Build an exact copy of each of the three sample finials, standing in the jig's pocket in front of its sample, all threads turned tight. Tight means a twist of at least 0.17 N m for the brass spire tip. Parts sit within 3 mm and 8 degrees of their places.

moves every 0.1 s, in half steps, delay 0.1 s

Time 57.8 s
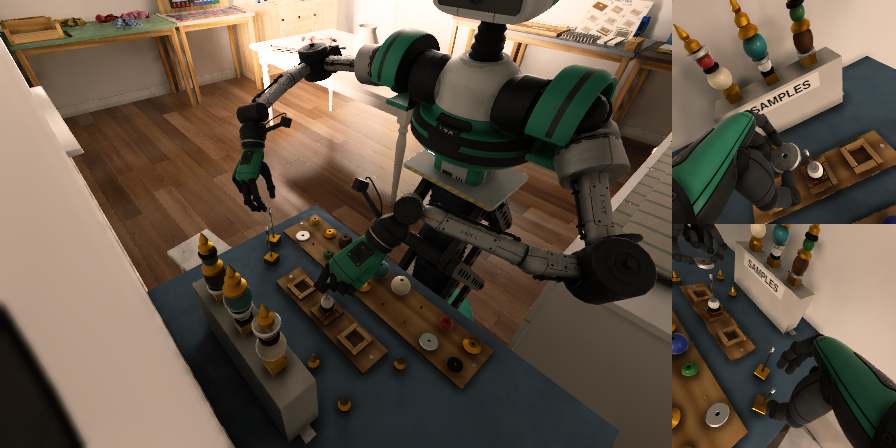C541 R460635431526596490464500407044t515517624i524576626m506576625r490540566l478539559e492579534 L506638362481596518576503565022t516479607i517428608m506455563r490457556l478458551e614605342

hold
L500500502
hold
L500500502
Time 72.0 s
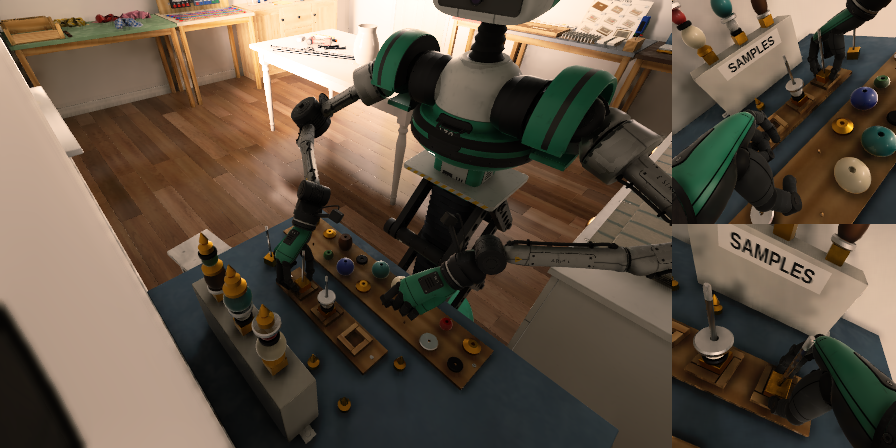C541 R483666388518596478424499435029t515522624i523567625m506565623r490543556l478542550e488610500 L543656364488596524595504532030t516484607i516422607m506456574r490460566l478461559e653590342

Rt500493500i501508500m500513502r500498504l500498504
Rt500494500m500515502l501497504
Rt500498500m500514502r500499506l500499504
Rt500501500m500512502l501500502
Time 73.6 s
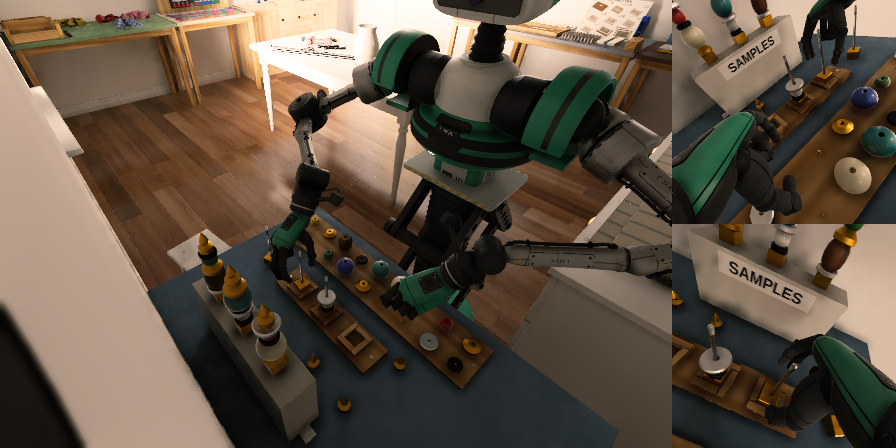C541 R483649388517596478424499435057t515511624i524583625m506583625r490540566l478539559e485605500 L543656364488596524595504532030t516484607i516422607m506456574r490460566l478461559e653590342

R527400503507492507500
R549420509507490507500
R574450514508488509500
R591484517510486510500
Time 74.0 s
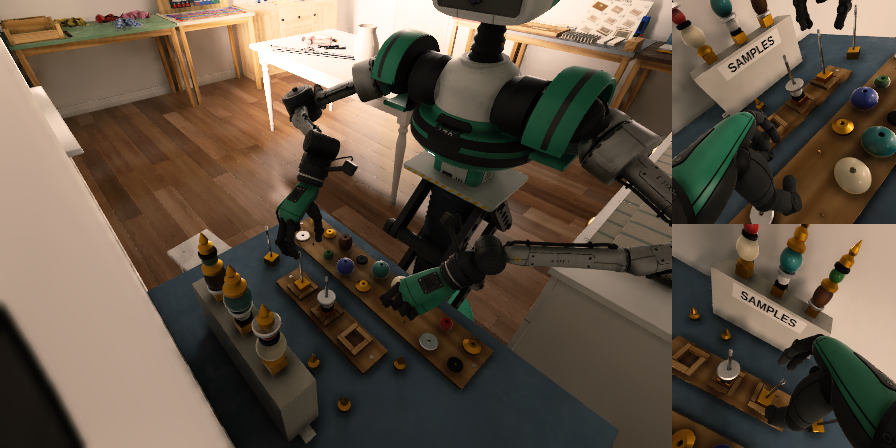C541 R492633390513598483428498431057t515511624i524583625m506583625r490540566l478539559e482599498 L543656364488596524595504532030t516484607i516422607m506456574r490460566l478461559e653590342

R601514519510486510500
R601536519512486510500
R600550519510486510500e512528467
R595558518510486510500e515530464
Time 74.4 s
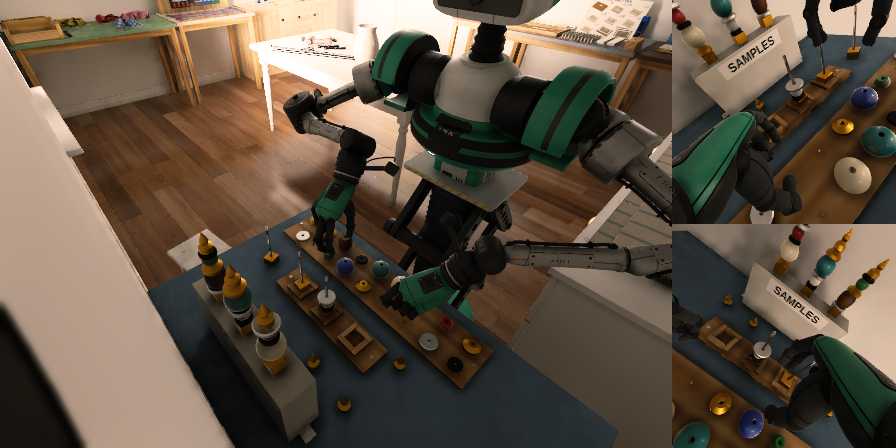C541 R512638394507599492435498424057t515511624i524583625m506583625r490540566l478539559e484604492 L543656364488596524595504532030t516484607i516422607m506456574r490460566l478461559e653590342

R591562517510488508500e519534464
R583560517510488508500
R570554513507490507500
R555546510505494505500
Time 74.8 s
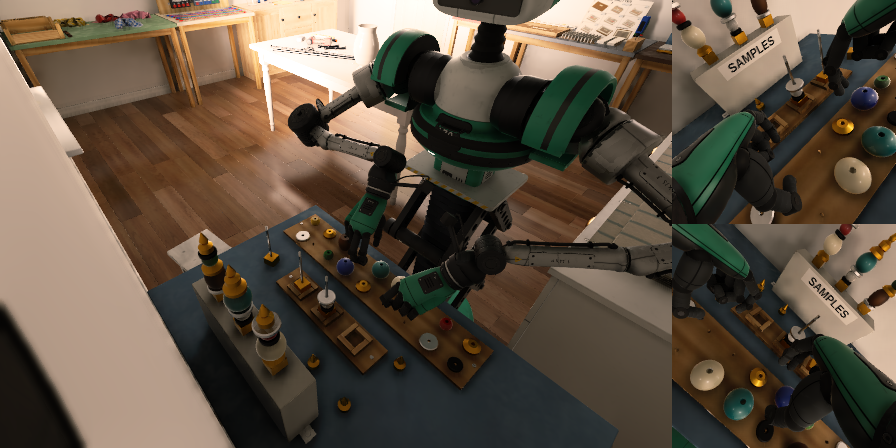C541 R528651397501600498441499419057t515511624i524583625m506583625r490540566l478539559e488611485 L543656364488596524595504532030t516484607i516422607m506456574r490460566l478461559e653590342

R538532507503496504500
R522518506
R509508502
hold
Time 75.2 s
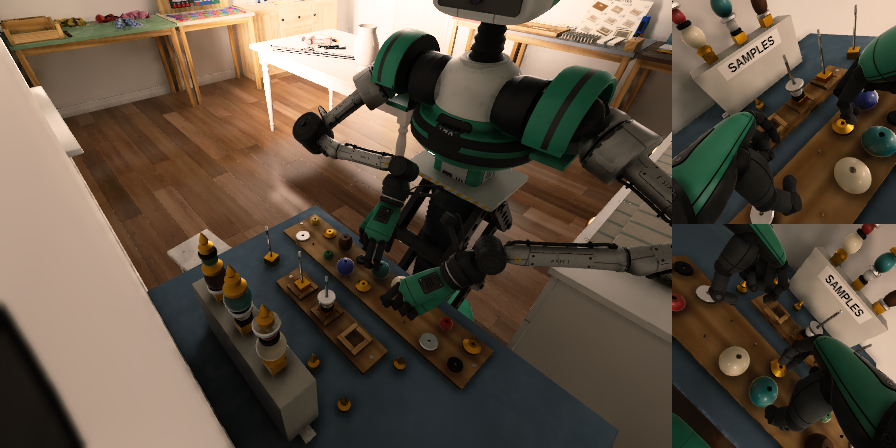C541 R533655398500600499443499418057t515511624i524583625m506583625r490540566l478539559e491614483 L543656364488596524595504532030t516484607i516422607m506456574r490460566l478461559e653590342

hold
hold
R500512500
R500526498
R500542500
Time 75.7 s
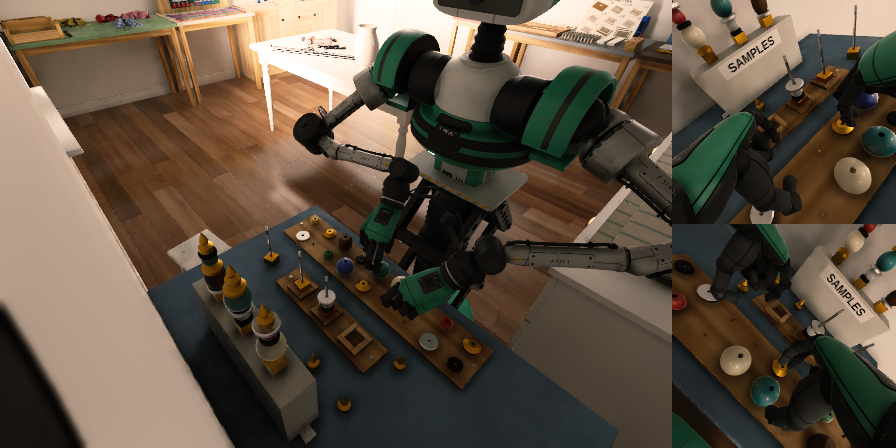C541 R533658398500600500443500418057t515511624i524583625m506583625r490540566l478539559e491615483 L543656364488596524595504532030t516484607i516422607m506456574r490460566l478461559e653590342

R500548500t500503500i500497500m500498500
R500542500t500504500i500498500m500499500e503506506
R500530500t501509500i500496500m500497500r500500498l501500499
R500512498500500500500t500501500i500499500m500500501r500501500l501500500
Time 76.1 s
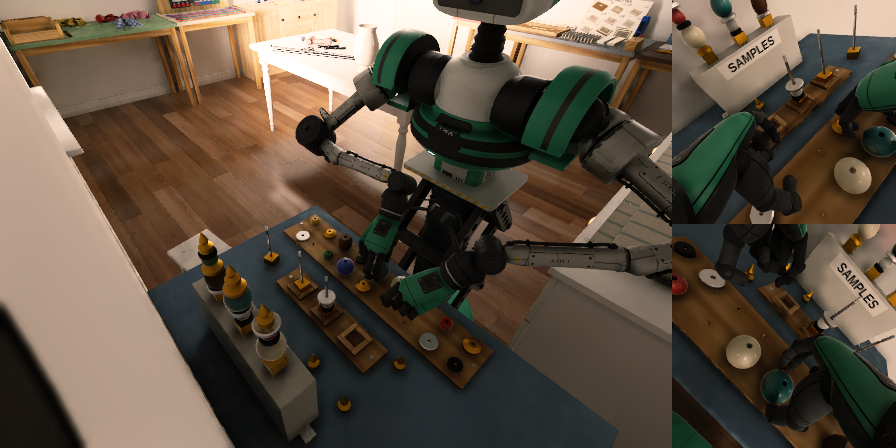C541 R533666398500600499443499418051t515515624i524580625m506582625r490540566l478539559e492616484 L543656364488596524595504532030t516484607i516422607m506456574r490460566l478461559e653590342

Rt500505500i500497500m500498500r500500499
R500500500t500498500i500500501r500500501
Ri500498500m500497500
Ri500495500m500495500
hold
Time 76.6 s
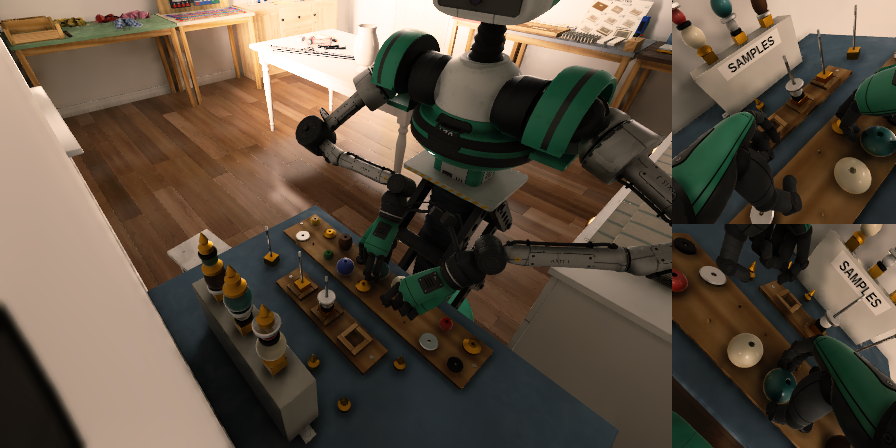C541 R534667398500600500443500418049t515514624i524578626m506579625r490540566l479539559e492617484 L543656364488596524595504532030t516484607i516422607m506456574r490460566l478461559e653590342

Ri500495500m500495500
Ri500495500m500495500
Ri500495500m500495500
Ri500500499m500495500
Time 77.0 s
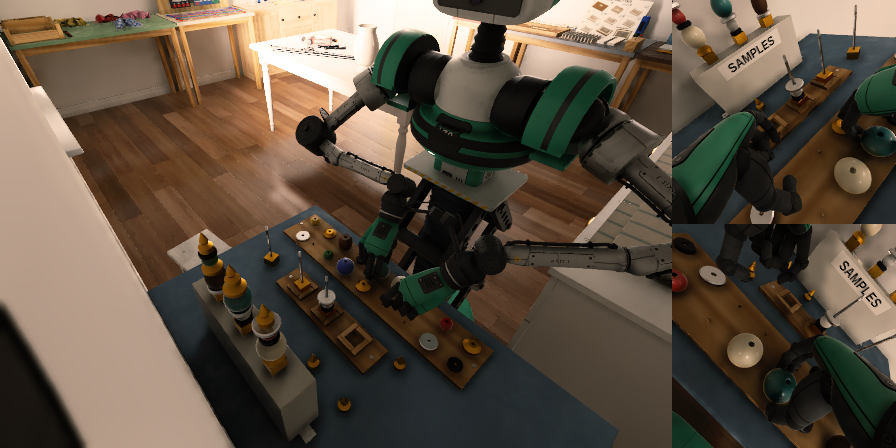C541 R533667398500600500443500418043t515514624i524572626m506573625r490540566l479539559e492617484 L543656364488596524595504532030t516484607i516422607m506456574r490460566l478461559e653590342

Ri500501500m500495500
Rm500498500
Rt500507500i500496500r500500499
Rt501513499i499493499m500496498r500500497l500500498
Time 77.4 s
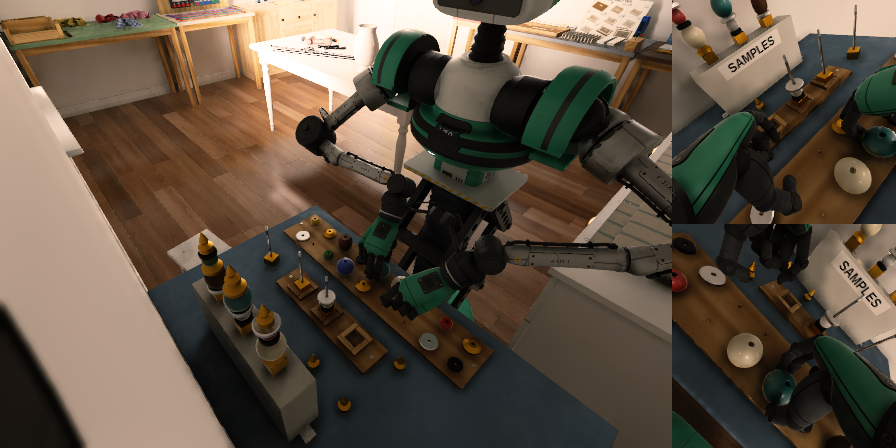C541 R533667398500600500443500418042t515513624i524572625m506570626r490540566l479539559e492617484 L543656364488596524595504532030t516484607i516422607m506456574r490460566l478461559e653590342

Rt501516498i499492498m500494497
Rt501510499i499495499m500495498r500500497l500500497
Rr500500497
Rm500496499r500500497l501501498
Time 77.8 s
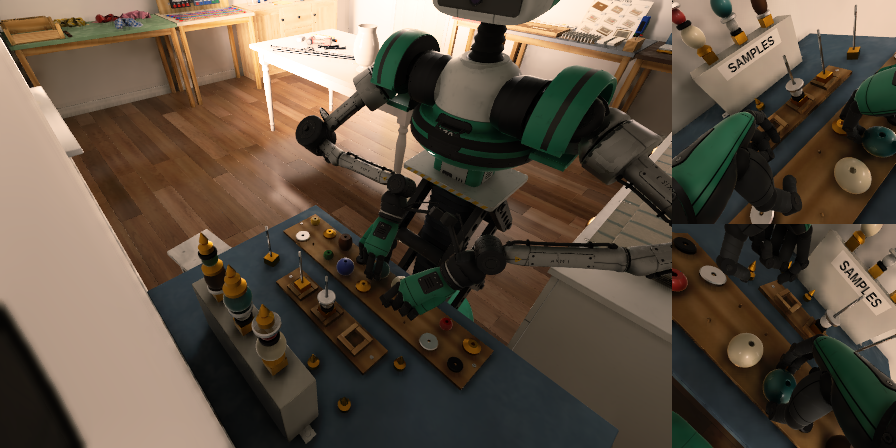C541 R534667398500600500443500418040t515515624i523570625m506570625r490540563l479540556e492617484 L543656364488596524595504532030t516484607i516422607m506456574r490460566l478461559e653590342

Rt500510499r500500497l501501498
hold
Rr500501497l500500498
R500490500
R500478500i500495499r500501497l500500498
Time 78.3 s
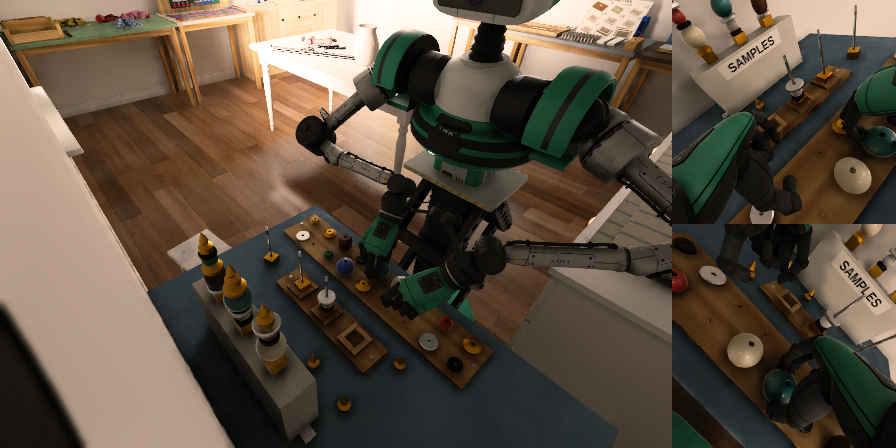C541 R534667398500600500443500418040t515515624i523570625m506570625r490540559l479540554e492617484 L543656364488596524595504532030t516484607i516422607m506456574r490460566l478461559e653590342

R498454500
R500428500
R495410497r500501499l500501499e484474479
R490408492500502500500t501512499i499494499m500495499e483472475
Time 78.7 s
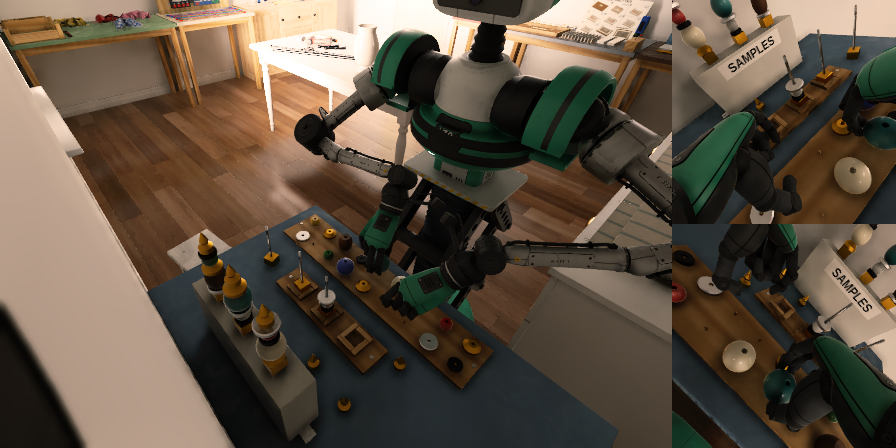C541 R533656398500600500443500418040t515515624i524570625m506570625r490541557l479540552e490614482 L543656364488596524595504532030t516484607i516422607m506456574r490460566l478461559e653590342

R470416481502508500500t501513498m500494498r499501499e483470475
R444430466502512500500t501514498i499493499m500493498r499501499e486470478
R419442453500516500500e484470483
R408454447500518500500r500501500e486472482
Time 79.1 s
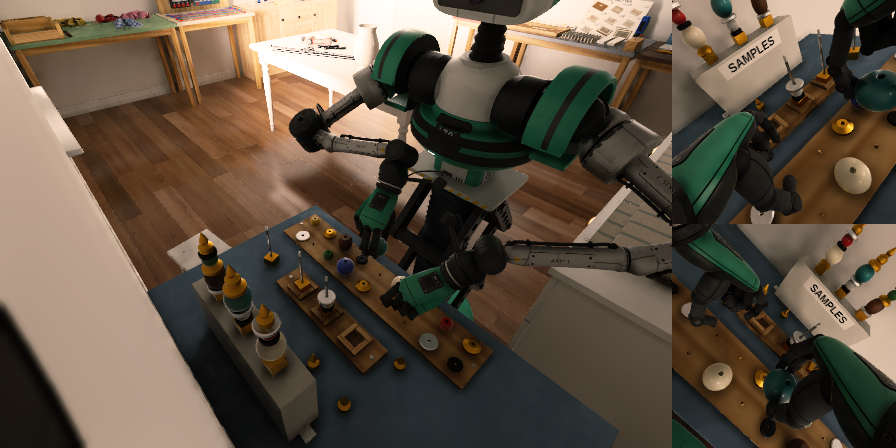C541 R526640393500600500438500421039t515516624i524570626m506570625r490542556l478541551e487608478 L543656364488596524595504532030t516484607i516422607m506456574r490460566l478461559e653590342

R404462445500518500500e488474480
R403468443500518500500e491476477
R410474448500518500500e495478476
R422478454498514502500e498480478
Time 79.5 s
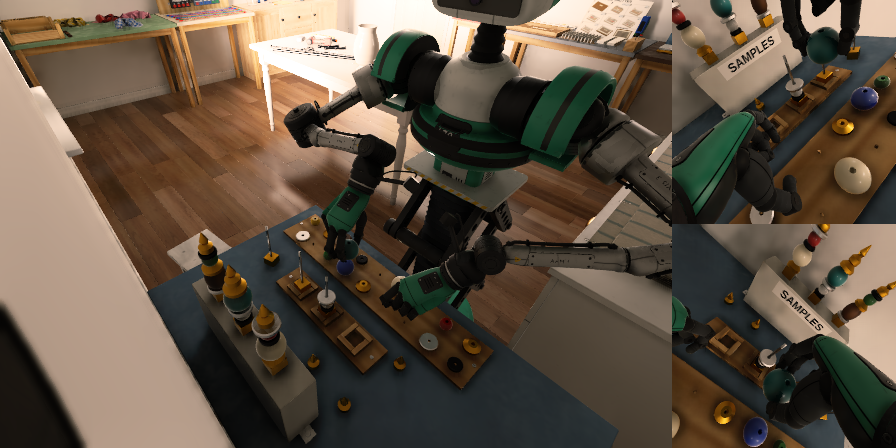C541 R506633382501600500429501430039t515516624i524570626m506570625r490543556l478542551e485603473 L543656364488596524595504532030t516484607i516422607m506456574r490460566l478461559e653590342

R438486465498510502500
R459492475498506500500
R475494485498504500500
R486496491
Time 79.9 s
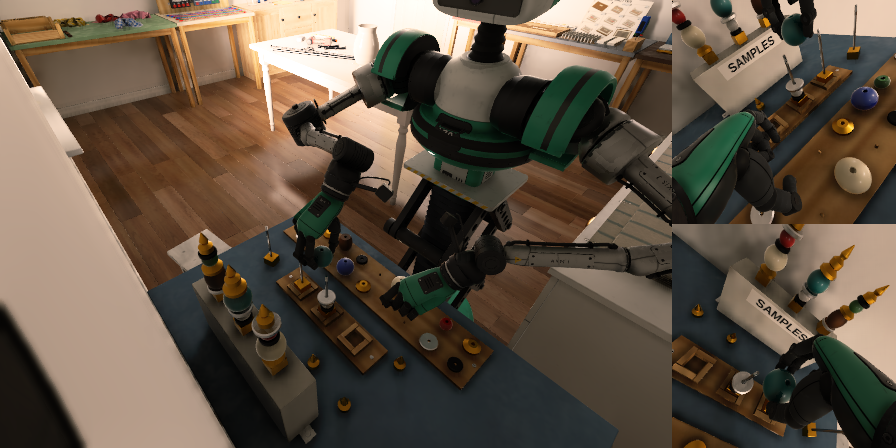C541 R495631376501600500424501435039t515516624i524570626m506570625r490543556l478542551e485601471 L543656364488596524595504532030t516484607i516422607m506456574r490460566l478461559e653590342

R493498495
hold
hold
hold
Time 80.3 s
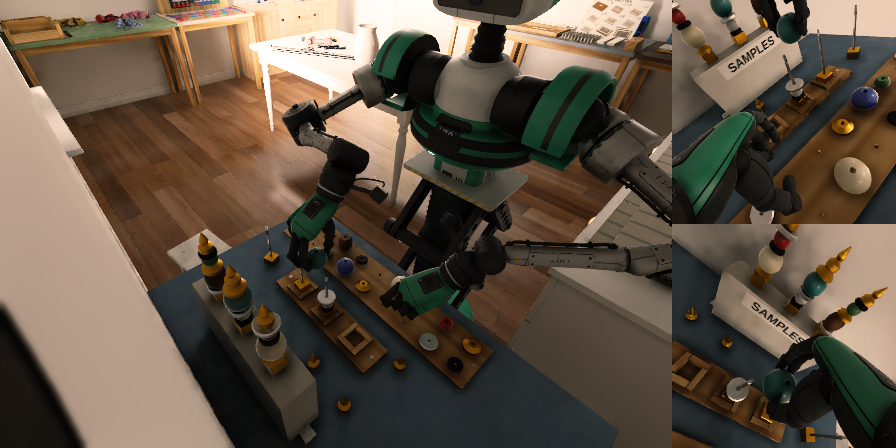C541 R494630375500600500424500435039t515516624i524570626m506570625r490543556l478542551e485601470 L543656364488596524595504532030t516484607i516422607m506456574r490460566l478461559e653590342

R507500493
R515504483
R522504475
R521506473
R517504480
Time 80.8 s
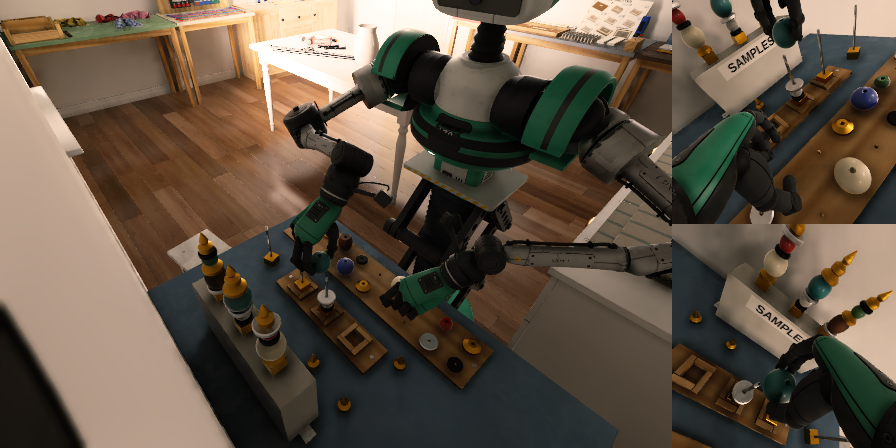C541 R497631371500600500424500435039t515516624i524570626m506570625r490543556l478542551e487601466 L543656364488596524595504532030t516484607i516422607m506456574r490460566l478461559e653590342

R510506490
R504506497
R502510500
R500508500
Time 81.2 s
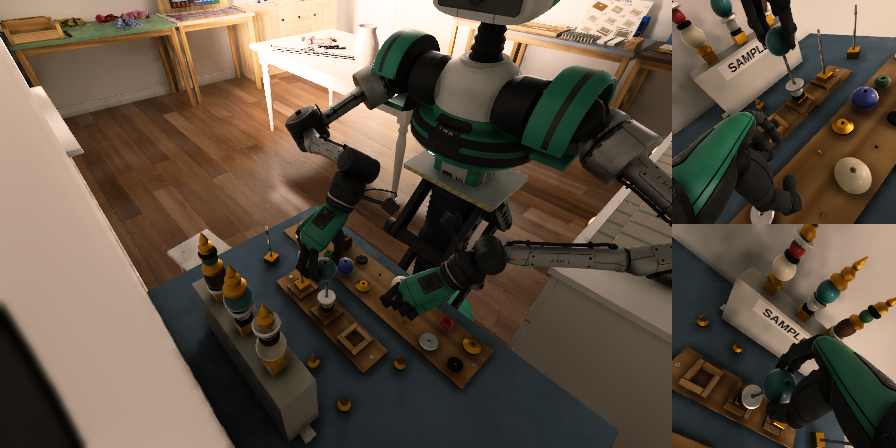C541 R498633369500600500424500435039t515516624i524570626m506570625r490543556l478542551e488602464 L543656364488596524595504532030t516484607i516422607m506456574r490460566l478461559e653590342

R500506500
hold
hold
hold
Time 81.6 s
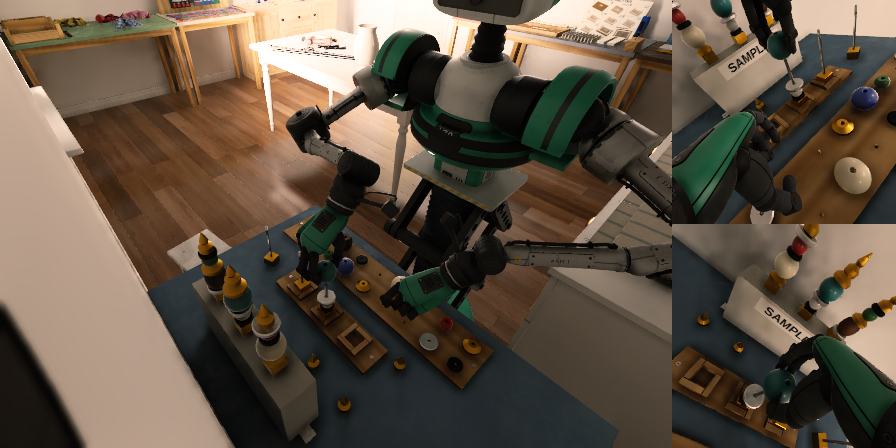C541 R498634369500600500424500435039t515516624i524570626m506570625r490543556l478542551e488602464 L543656364488596524595504532030t516484607i516422607m506456574r490460566l478461559e653590342

R500510500
R500522500
R500540502
R500552502e503514507
R500556502
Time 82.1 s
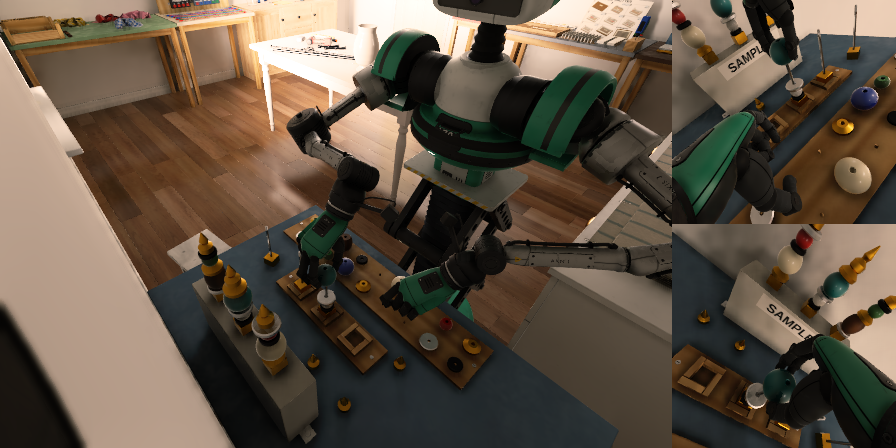C541 R498640369500600500424500435039t515516624i524570626m506570625r490543556l478542551e489605466 L543656364488596524595504532030t516484607i516422607m506456574r490460566l478461559e653590342

R500550500t501510499i499495499m500495499
R500538500t500503500i500498500m500498500
R500526500t500499500i500501500m500501500
Rt500499500i500501500
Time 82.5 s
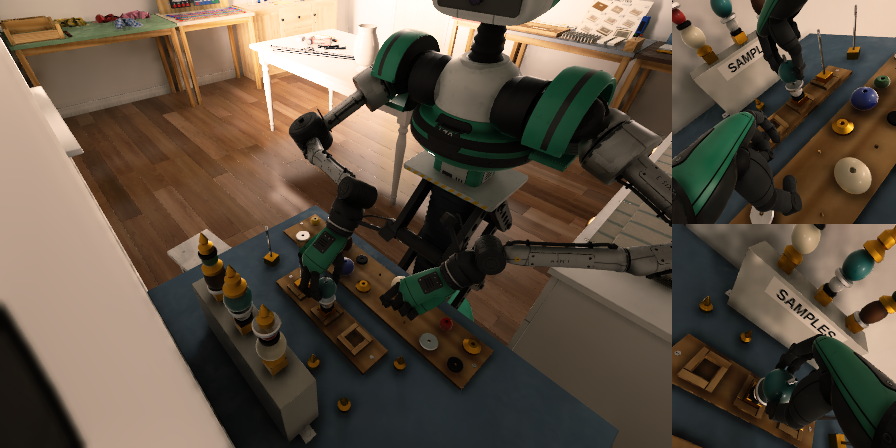C541 R498649369500600500424500435040t515515625i524571626m506570626r490543556l478542551e490608467 L543656364488596524595504532030t516484607i516422607m506456574r490460566l478461559e653590342

Rt500499500i500502500m500502500
Rt500498500i500503500m500503500
R500500500t500495500i500507500m500507500r500499501l500499501
Rt500493500i500511500m500510500r500498504l500499504
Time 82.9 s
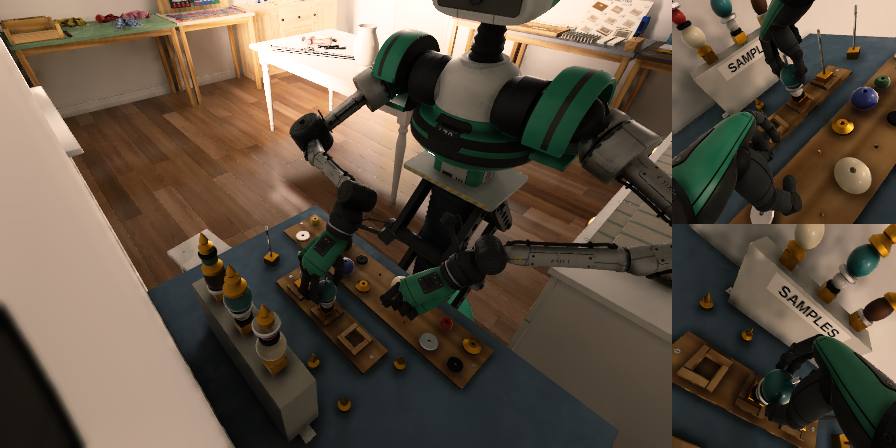C541 R498650369500600500424500435046t515512625i524573626m506573626r490543556l478542551e490608467 L543656364488596524595504532030t516484607i516422607m506456574r490460566l478461559e653590342

Rt500496500i500508500r500499504l500499503
Rt500500499m500505500r500499507l501499506
R500492502t500503500l501499504 L497500505
R500476502r500499505l501499504 L489502514
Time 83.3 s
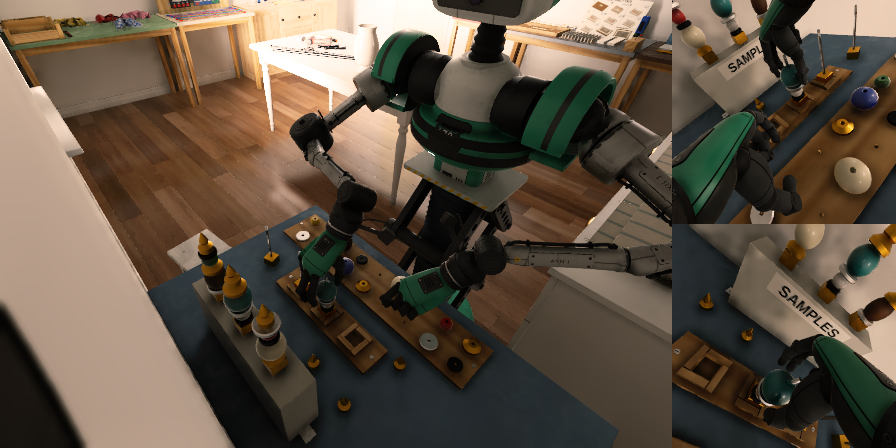C541 R498650369500600500424500435059t515509624i524582626m506582626r490541562l478540557e490608467 L543656364488596524595504532030t516484607i516422607m506456574r490460566l478461559e653591342

R498454509500496498500r500500502 L475508529
R492432522499492496500 L462512546
R483424548497486494500r500500501e468468553 L449516561
R472434577495480495500 L440518571
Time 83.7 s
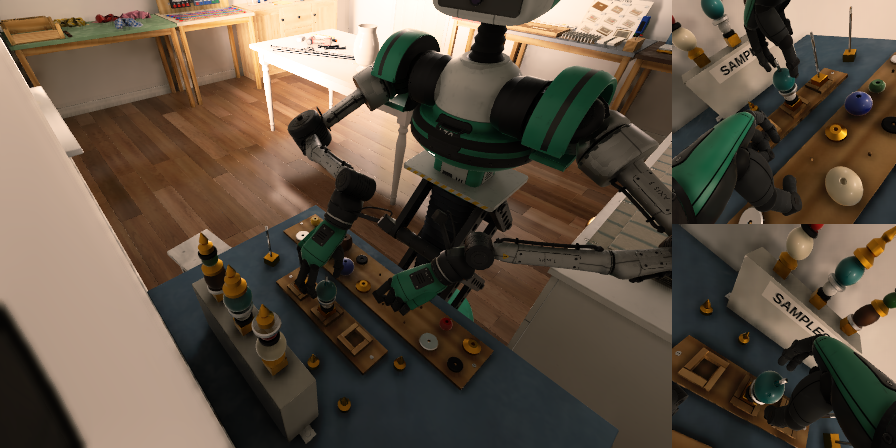C541 R498640372502600499426501432057t515510625i524582626m506583626r490540565l479539559e486604472 L538658371488596524595503532030t516484607i516422607m506456574r490460566l478461560e645599342

R465454601495478493500 L442518570
R463474611494476491500 L449514563
R463492615494474491500 L462510548
R463504615494472491500 L476508531
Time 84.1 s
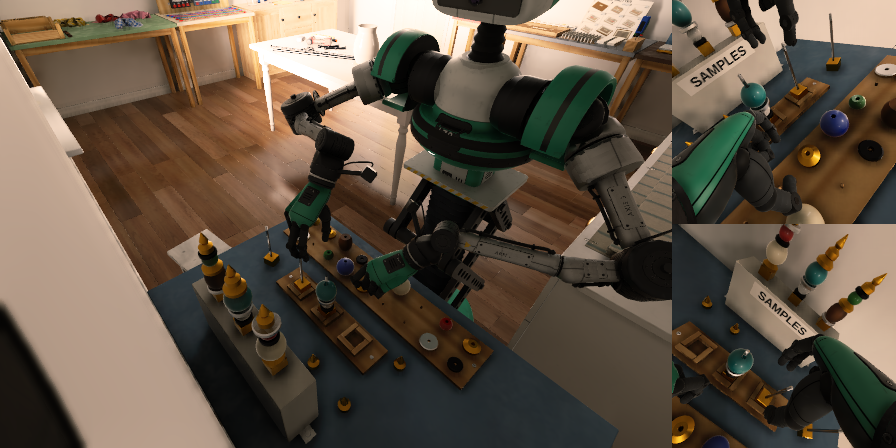C541 R491631391507600495438500422057t515510625i524582626m506583626r490540566l479539559e482599499 L526661384488596524595503532030t516484607i516422607m506456574r490460566l478461560e632611345

R461514614494472489500 L487504517
R461522614494472489500 L493502507
R463532611494474489500 L498500502
R464538609494474489500
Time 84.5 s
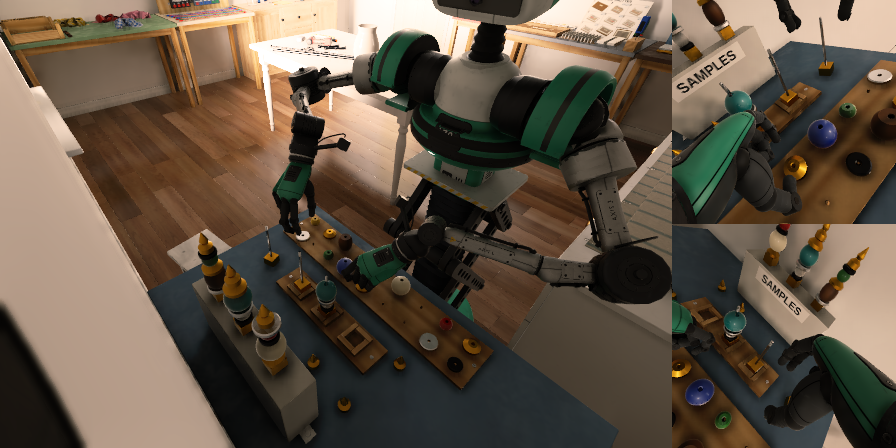C541 R484635414514599493454500411057t515510625i524582626m506583626r490540566l479539559e489587527 L524662387488596524595504532030t516484607i516422607m506456574r490460566l478461560e630613346

R463546605494476491500
R463554601494476491500
R466562588495480493500
R473566568495484495500 L500500500500500498500
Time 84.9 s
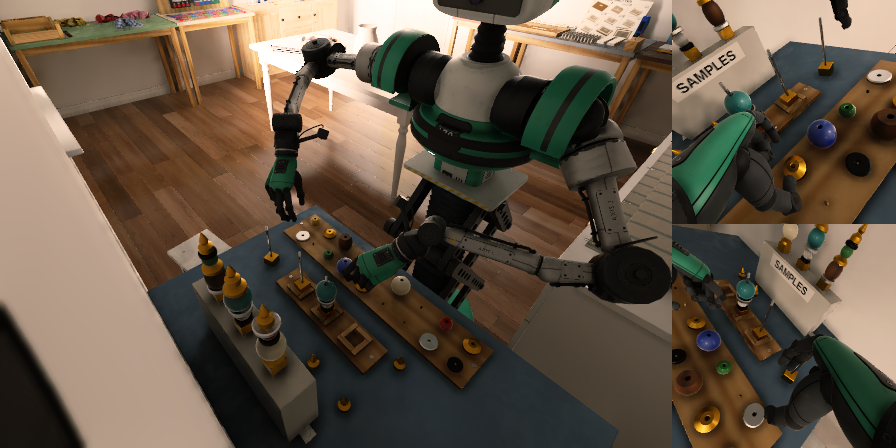C541 R477644434521597492470499404057t515510625i524582626m506583626r490540566l479539559e496575540 L524662387488596524595504532030t516484607i516422607m506456574r490460566l478461560e630613346

R484560546497488496500
R492544524497492496500
R498526509
R500512502
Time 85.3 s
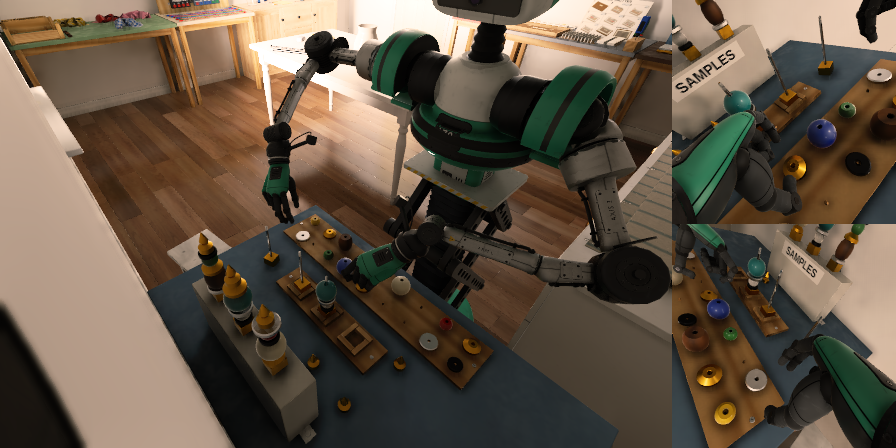C541 R474655442524597491477497403057t515510625i524582626m506583626r490540566l479539559e497575540 L524662387489597524595503532030t516484607i516422607m506456574r490460566l478461560e630613346

hold
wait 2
Ri499502500m500499500
Rt500495501i498507501m499489496
Rt500487500i495515500m499470480
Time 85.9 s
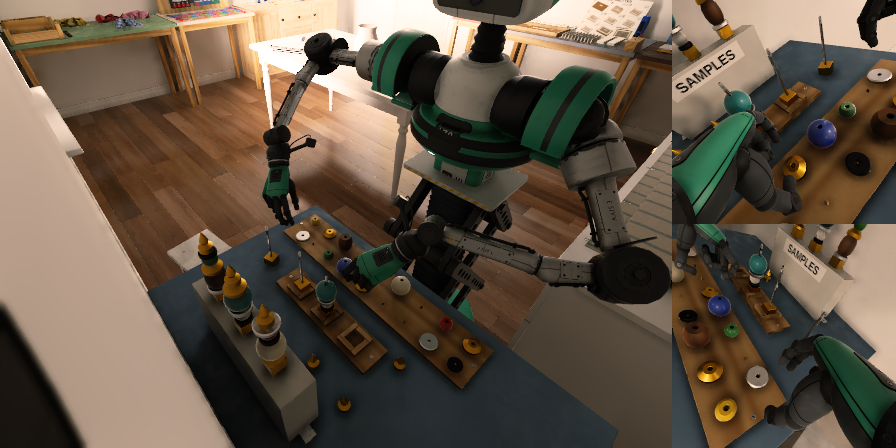C541 R474656443524597491478497403057t515510625i524584626m506582625r490540566l479539559e497575540 L524662387489597524595503532030t516484607i516422607m506456574r490460566l478461560e629613346

Rt500481499i494518499m500465461
Rt500482498i494515497m501474459
Ri495508498
hold
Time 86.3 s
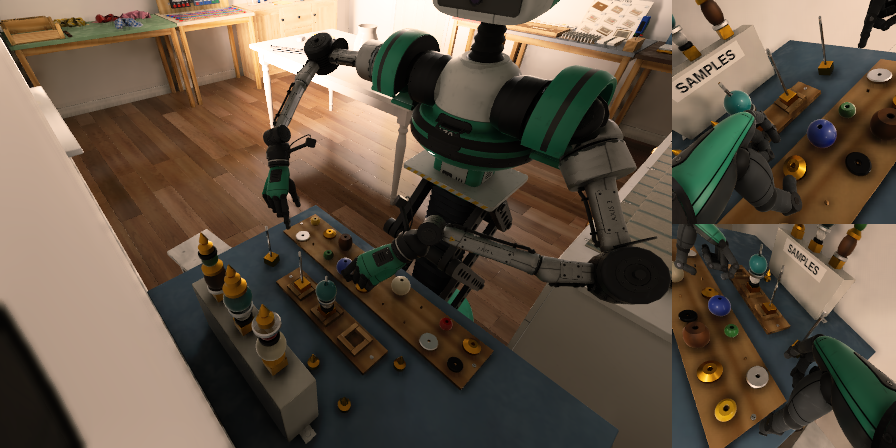C541 R474656443524597491478497403069t515490624i517603625m506544584r490540566l479539559e497575540 L524662387489597524595503532030t516484607i516422607m506456574r490460566l478461560e630613346

Rm500499494
Rm500500495
hold
hold
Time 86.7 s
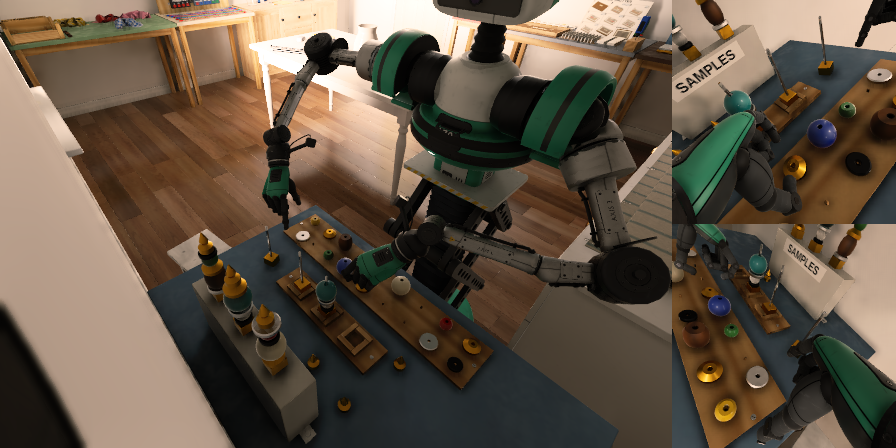C541 R474656443524597491478497403071t515488623i515605624m506543575r490540566l479539559e497575540 L524662387489597524595503532030t516484607i516422607m506456574r490460566l478461560e630613346

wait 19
L498512500
L496528501
L498544502e497510507
L500552500t500498499i500503500
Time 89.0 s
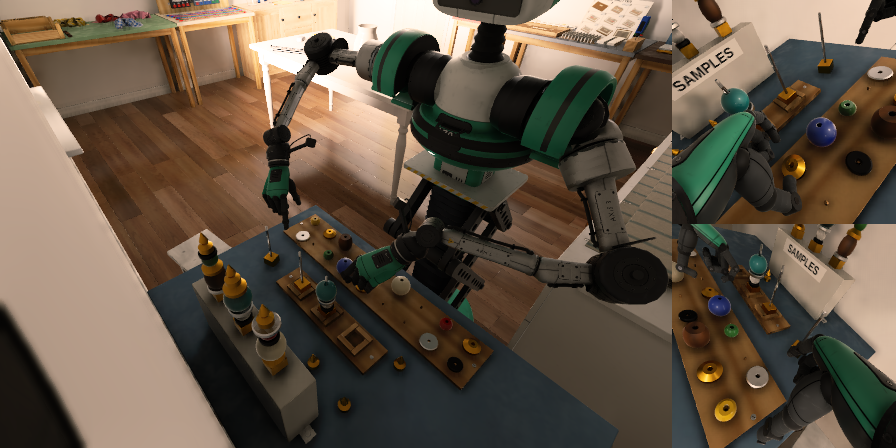C541 R474656443524597491478497403071t515488623i515605624m506543574r490540566l479539559e497575540 L523666387489597524595503532030t516484607i516422607m506456574r490460566l478461560e629615347

L500544500t500498500i500502500
L500532500t500493499i500506499m500500498r500500498l501500498
Lt500498500i500501500m500501500r500500501l501500500
Lt501495499i501505499m500500499r500500499l500500499
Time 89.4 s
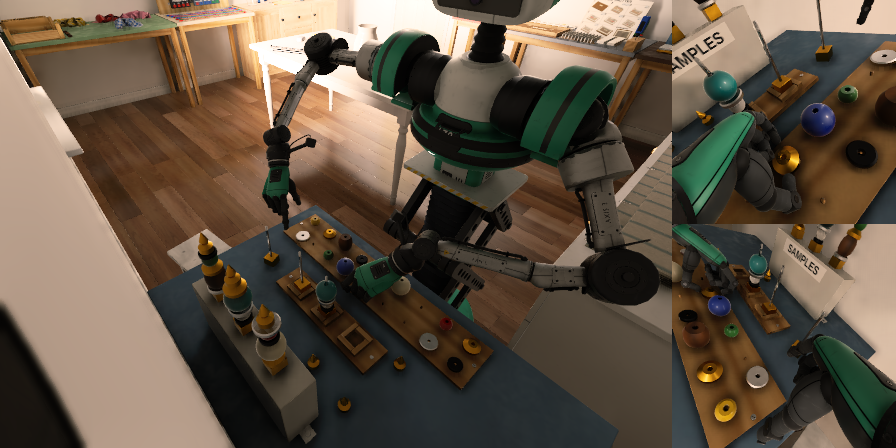C541 R474656443524597491478497403071t515488623i515605624m506543574r490540566l479539559e497575540 L523674387489596524595503532024t516480606i516426607m506456573r490460565l479461559e629617349

L500502500t501501500i500499501m500500501r500500501l500500501
Lt500497500i500504501
Li500504501
hold
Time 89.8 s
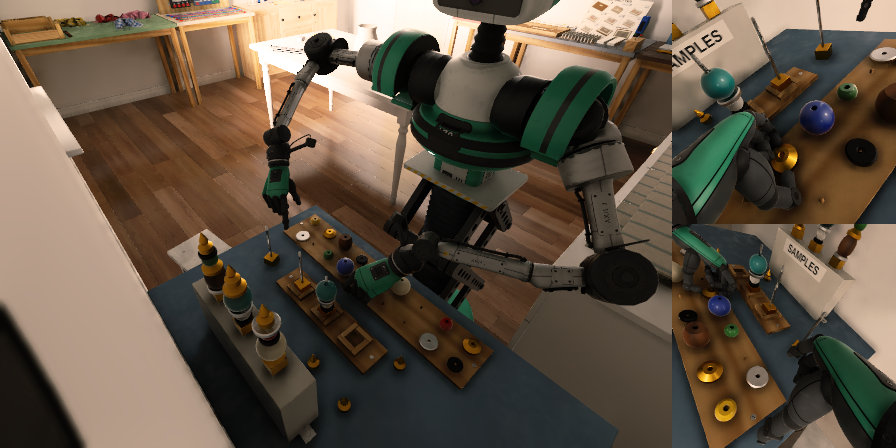C541 R474656443524597491478497403071t515488623i515605624m506543574r490540566l479539559e497575540 L523674387489597524595503532021t517479606i517429608m506456574r490460566l479461559e629617349

Lt499500500i500502499
Lt500494499i501507497m500500498r500500498l500500498
Lt501489497i502512495m500500497r500500497
Lt501487497i502512495m500500497l501500497
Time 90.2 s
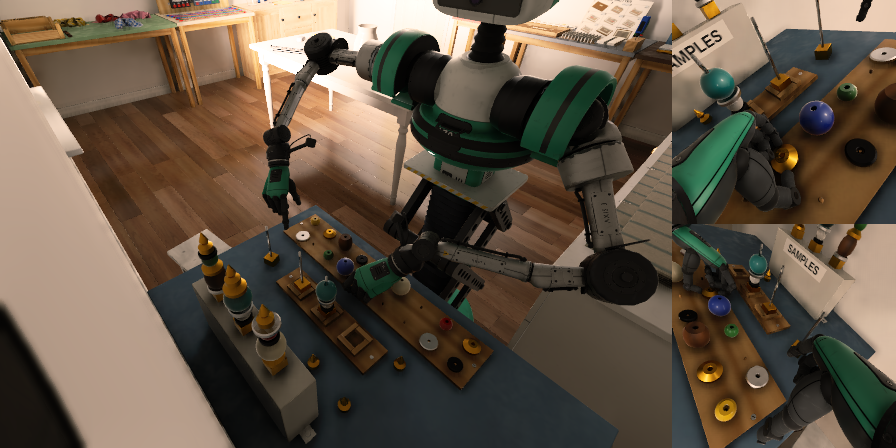C541 R474656443524597491478497403071t515488623i515605624m506543574r490540566l479539559e497575540 L523674387489597524595503532020t516478606i517430607m506456572r490460564l479461558e629617349

Lt502485496i503514495m500500497r500500497
Lm500500497r500500497l501499498
Lm500500497l501500498
Lt501485495m500500497r500500497l500500498
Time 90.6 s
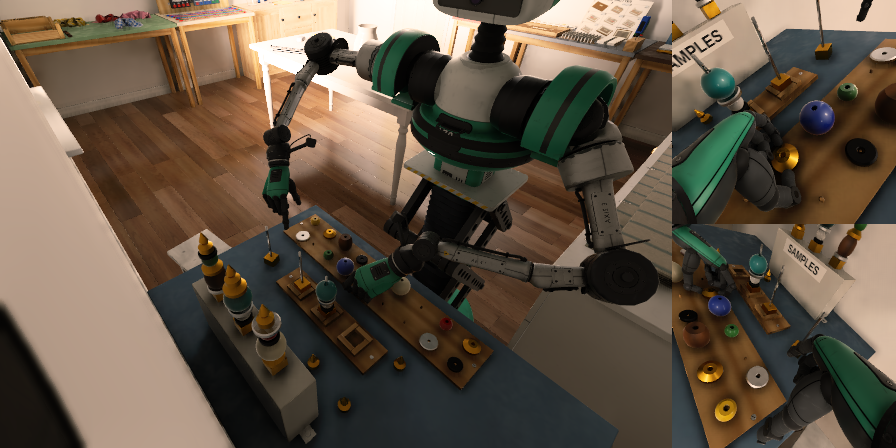C541 R474656443524597491478497403071t515488623i515605624m506543574r490540566l479539559e497575540 L524674387489597524595503532020t517478607i518431608m506456568r490460561l479460555e629617349

hold
Li501514494m500500497r500499497l500500498
hold
Lm500500497l500499498
hold
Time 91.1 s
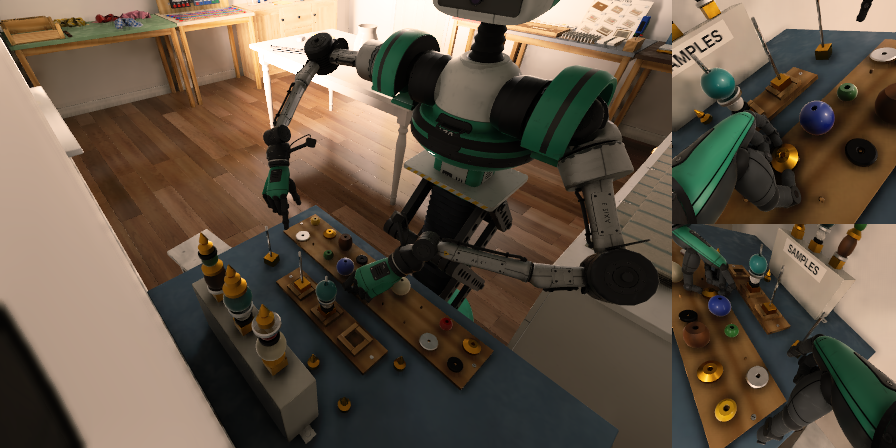C541 R474656443524597491478497403071t515488623i515605624m506543574r490540566l479539559e497575540 L523674387489597524595503532020t517478607i517430608m506456564r490459558l479460552e629617349

Lm500499498r499499499
hold
Ll500499499
Lr500499499
Rt500505502i500495502
Rt500512502i500489502 L500492500
Rt500515501i500485500 L500480500
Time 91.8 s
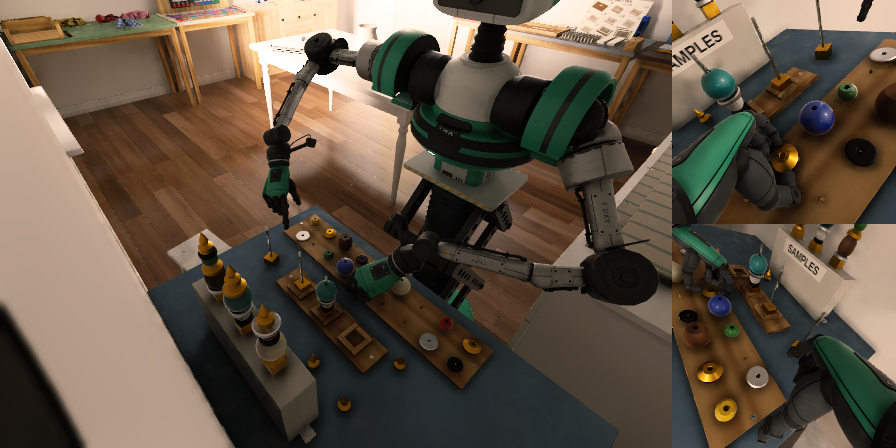C541 R474656443524597491478497403065t515491624i515600625m506543574r490540566l479539559e497575540 L524674387489597524595503532020t517478607i517430608m506455563r490458556l478459551e629616349

Ri500488496 L497454496500496502500t501488496i502512496r500499499
Ri500490490 L497430494500490502500t500492497i501507498
Ri500490485 L491410485500482500500t500493497
Rt500500497i500496492 L483402477500478498500t500491497i501508497e477480484
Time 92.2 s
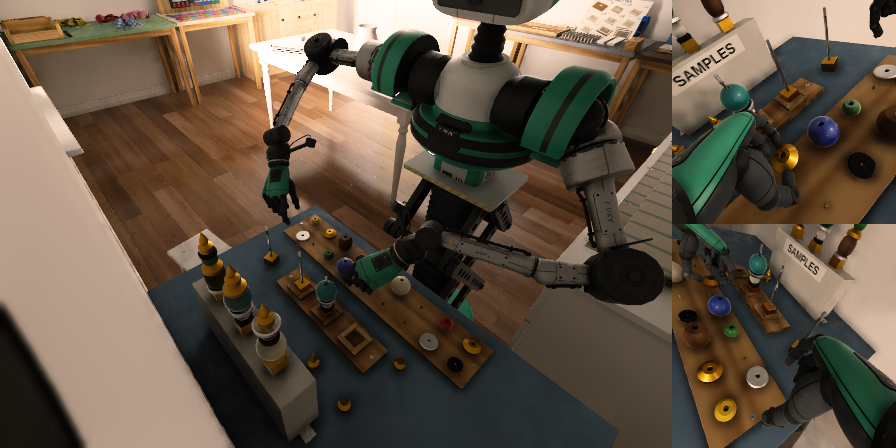C541 R474656443524597491478497403043t515504625i515582616m506543574r490540566l479539559e497575540 L523661386487596523592503538020t517478607i517430608m506455563r490457556l478459551e629614347

Rt500504494i500497493 L472404463500476500500t501490496i502510496e466478482
Rt501510486 L462410452500474500500t501489496i502511496e460480485
Rt501510491i500498500 L456424441500474500500t501487495i502513495e455484488
Rt500499500i500500499 L451434434500474498500t501486495i502514494
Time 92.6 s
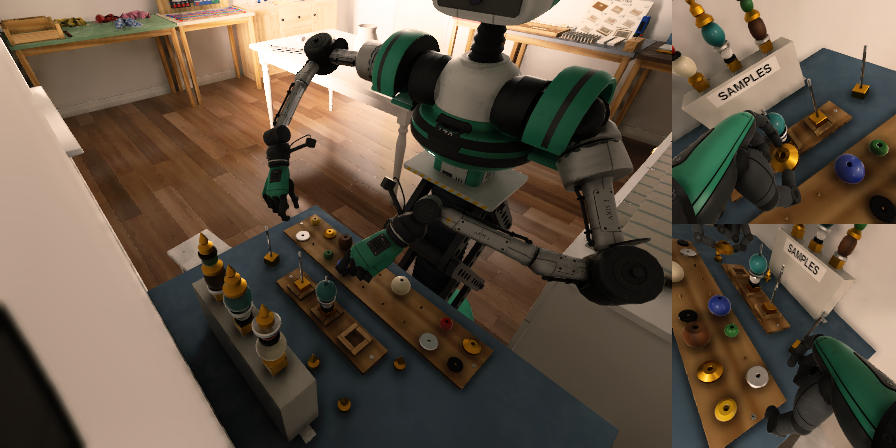C541 R474656443524597491478497403033t516513614i515579610m506543574r490540566l479539559e497575540 L516643376483596520584504554020t517478607i517430608m506455563r490457555l478459551e622610344

Rt499499498 L453456436500478498500t501485494
Rt499500498i500499500 L456470441498482500500
Rt499506496i500496500m500500498r500500498l500500499 L467488456498488500500t501486494
Rt500501495i500500499m500501500r500500499l500500501 L478498470t501487495i502512495
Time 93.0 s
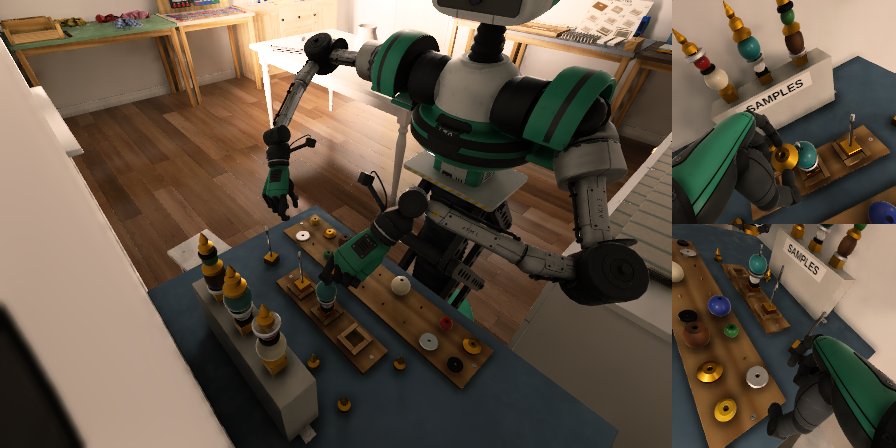C541 R474656443524597491478497403032t515513613i516578610m506543574r490540566l479539559e497575540 L507637365481597518577503564020t517477607i517430608m506455563r490457555l478459551e614609343

Rt500501500i500499499l500500501 L489504484500496500500t501489496i502511496
Rt500497500i500502500m500500501r500500501l500500501 L497506493t500493497i501507497
Rt500499499i500502501 L500504498i501507498
Rt501501497i500501500
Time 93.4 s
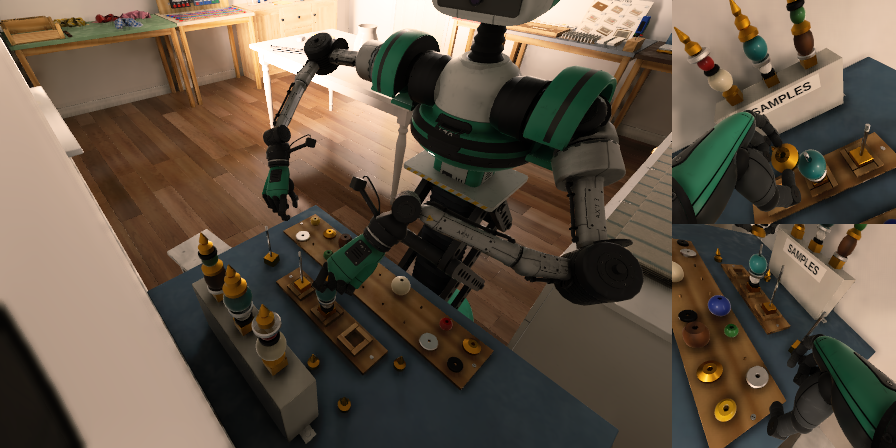C541 R474656443524597491478497403033t515513612i516579609m506544574r490540566l479539560e497575540 L505638362481597518575503566020t517477607i517430608m506455563r490457555l478459551e613609344

hold
Rt500501498
hold
L498500502
L492502510
L485504519
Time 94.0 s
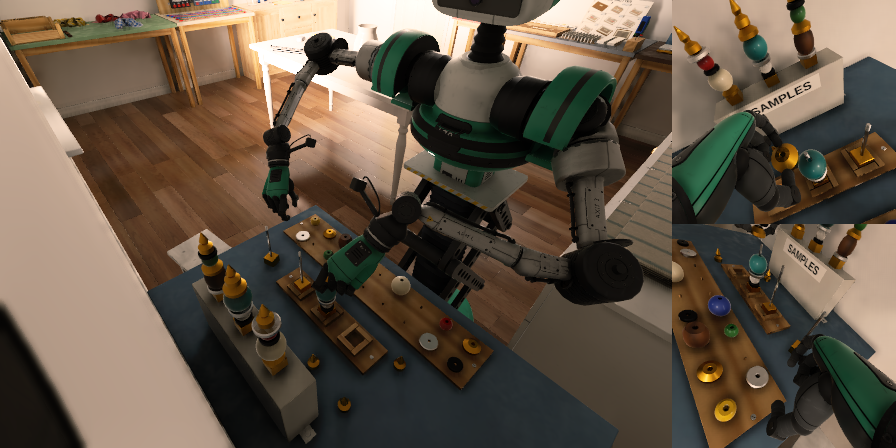C541 R474656443524597491478497403031t515515608i516579609m506544574r490540566l478539560e497575540 L505638363481597517575503565020t517477607i517430608m506455563r490457555l478459551e612609344

L482504524
L482504522
L489504514
L494506509
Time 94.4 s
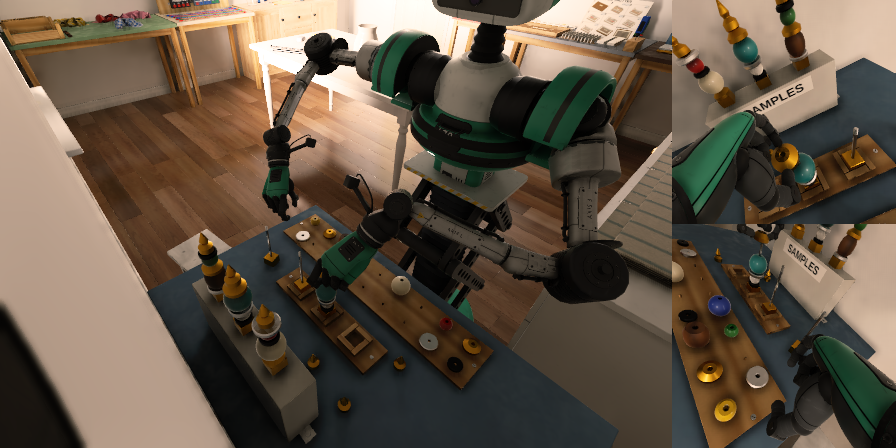C541 R474656443524597491478497403031t515515608i516579609m506544574r490540566l478539560e497575540 L501639367481597517576503565020t517477607i517430608m506455563r490457555l478459551e608611346

L498508502i501508497
L500508500t501491497i502510497
L500508500t501490496i502511496
L500508500t501488496i502512495
